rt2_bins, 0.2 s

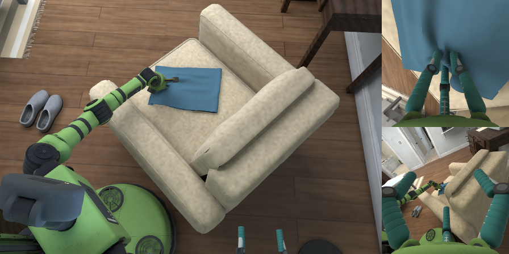R 389 -346 1056, 68 73 -7, 73 -66 15, 102. L 663 389 454, 39 11 -91, -19 -96 -20, 20. Camera 257 -273 1782, 25 28 -93, 75 -66 0

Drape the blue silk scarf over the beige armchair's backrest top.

0 128 128 128 128 128 128 0 128 128 128 128 128 128 230
